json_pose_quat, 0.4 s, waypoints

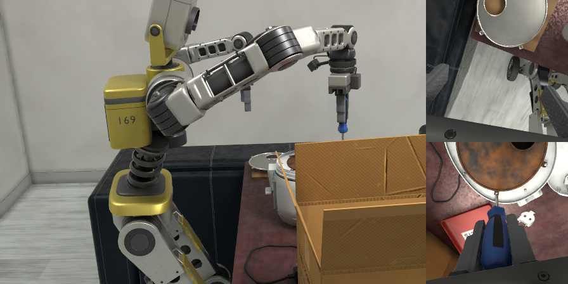R 497 -85 319, 0 -3 -100, 47 88 -3, 24. L 287 391 241, 0 0 -100, 0 -100 0, 110. Base. Camera 97 -1621 817, 3 94 -33, 100 -6 -7
{"right": {"position": [0.497, -0.085, 0.319], "rotation": [0.004, 0.241, 0.970, -0.017], "gripper": 0.024}, "left": {"position": [0.287, 0.391, 0.241], "rotation": [0.000, 1.000, 0.000, 0.001], "gripper": 0.110}, "base": [0.000, 0.000, 0.000]}

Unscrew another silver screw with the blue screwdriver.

{"right": {"position": [0.496, -0.096, 0.313], "rotation": [-0.002, 0.144, 0.989, 0.017], "gripper": 0.000}}
